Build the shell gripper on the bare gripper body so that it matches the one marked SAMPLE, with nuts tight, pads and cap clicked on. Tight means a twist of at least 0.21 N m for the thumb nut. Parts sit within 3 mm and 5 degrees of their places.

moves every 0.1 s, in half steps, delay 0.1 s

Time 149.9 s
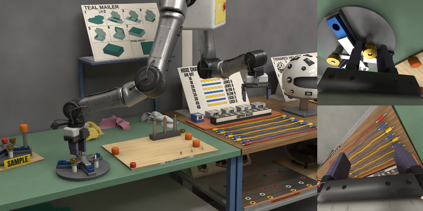C514 R606614721505600503400505504094e561589787 L417651663500600501541499591034e493578649

L501502503500386500500
L500500500500386500500
L500500500500386500500
L500500500498386499500
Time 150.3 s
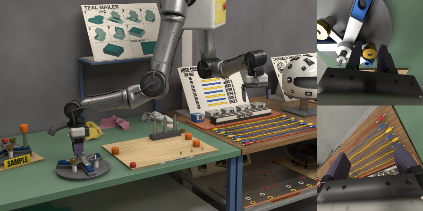C514 R606614721505600503400505504094e561588787 L417651663500600501459500591034e496583661

L499500502498386499500
L497500501498386499500
L500500500498386499500
L500500500497386501500
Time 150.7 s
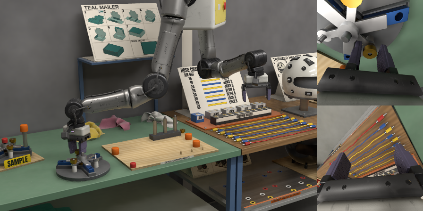C514 R606614721505600503400505504094e561588787 L417651663501600501405501531034e495586673

L500500500497388501500
L500500500500388500500
L500498500500386500500
L499498502498386499500
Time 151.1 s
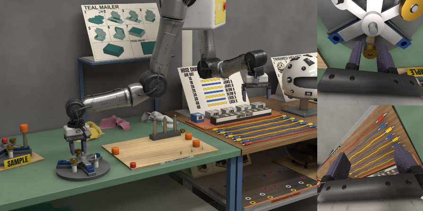C514 R606614721505600503400505504094e561588787 L417651663501600501413501450034e493586686

L499500502498394499500e480492544
L500500500498434499500
L501500498497474501500
hold
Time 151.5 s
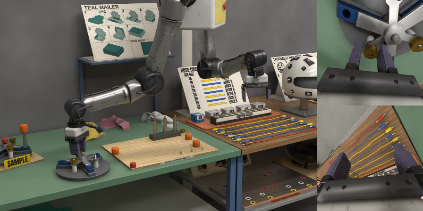C514 R606614722505600503400505504094e561589787 L417651663501600501466501406034e489585695

L500500500500500500486
L498500499
hold
hold
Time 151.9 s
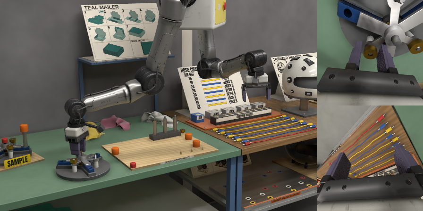C514 R606614721505600503400505504094e561589787 L417651663501600500468500405034e489585695

hold
hold
L500500500500508500500
L500500500500548500500
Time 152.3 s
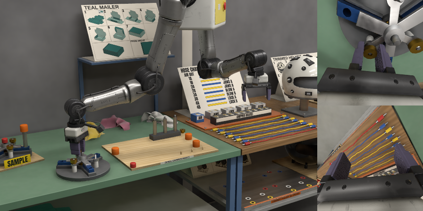C514 R606614721505600503400505504094e561589787 L417651663501600500468500405026e489585695

L500500500500590500491
L500500500500610500500
L500500500500614500500
L500500500502614501500e519504439
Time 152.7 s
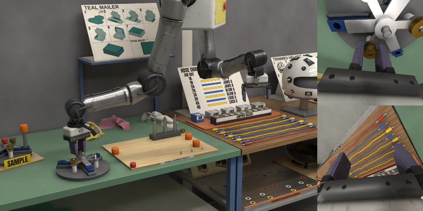C514 R606614721505600503400505504094e561589787 L417651663501600500424500435026e492586688

L500498500502614501500
L500498500500614500500
L500498500500614500500
L500498500500614500500
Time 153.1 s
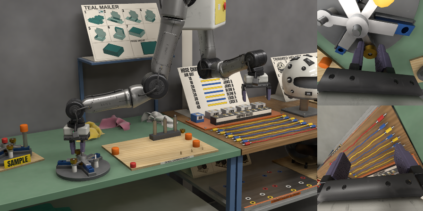C514 R606614721505600503400505504094e561589787 L417651663500600500401500513026e495586676

L500498500500614500500
L499498502501614498500
L499498502501614498500
L499498502500614500500
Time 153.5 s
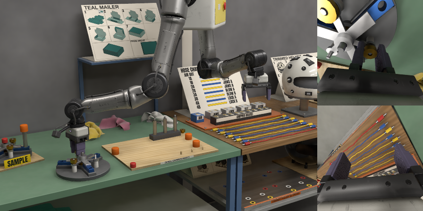C514 R606614721505600503400505504094e561589787 L417652663500600500443500582026e496584664

L500498500500614500500
L500498500501614498500
L500498500501614498500
L499498502501614498500
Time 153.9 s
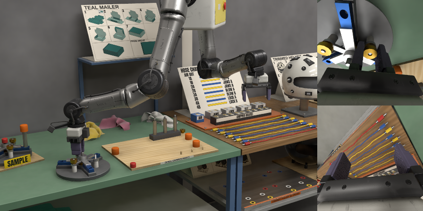C514 R606614721505600503400505504094e561589787 L417652663500600500523500597026e494580652

L499498502500614500500
L499498502503614499500
L499498502501614498500
L499498502500614500500
